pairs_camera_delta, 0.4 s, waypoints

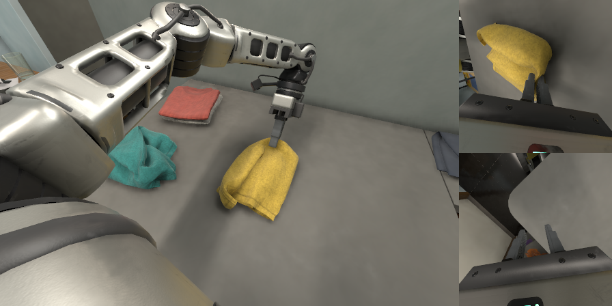R 325 165 158, 0 69 72, -65 -55 53, 38. L 120 -29 513, -21 93 31, 42 -20 88, 6. Base. Head 36 46. Camera 1181, 0 -70 -72

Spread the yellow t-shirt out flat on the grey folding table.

R: position x=+0 y=+0 z=+0 | L: position x=+14 y=+2 z=+31 rotation rx=-2.1 ry=-0.6 rz=+0.6 grip=+1 | base forward=+0 left=+0 turn_left=+0.0
